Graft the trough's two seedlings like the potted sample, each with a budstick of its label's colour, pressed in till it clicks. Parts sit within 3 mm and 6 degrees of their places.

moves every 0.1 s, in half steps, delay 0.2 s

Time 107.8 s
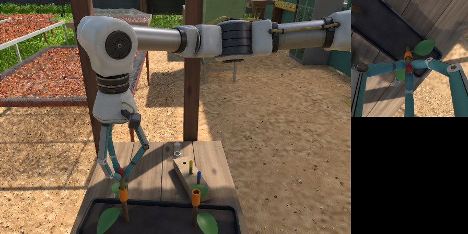C528 R471599367496600499401496489005t500490698i507504698m493504698e539538426

R500496502
hold
hold
R502496500
hold
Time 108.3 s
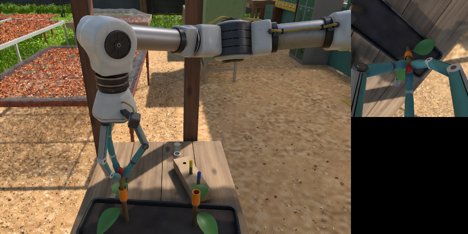C528 R470598367497600499401496489005t500490698i507504698m493504698e539538426

hold
R502496500500502500500t500510497i488492495m512492495
Rt500501500i500500501m500500501
Rt500499500i501500500m499500500
Rt500499499i501501499m499501499
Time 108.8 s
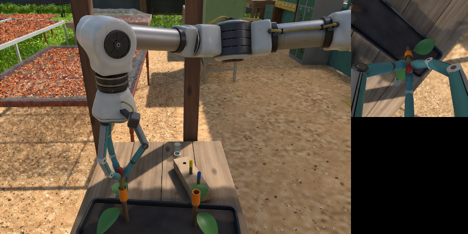C528 R470598367497600499401497489006t500490699i508504698m492504698e539538426

Rt500498499i501501499m499501499
R504494497t500498500i502501500m498501500
R504480497t500492501i506504501m493504501
R504464499500498500500t500493501i507504501m493504501
R511450504m494504501
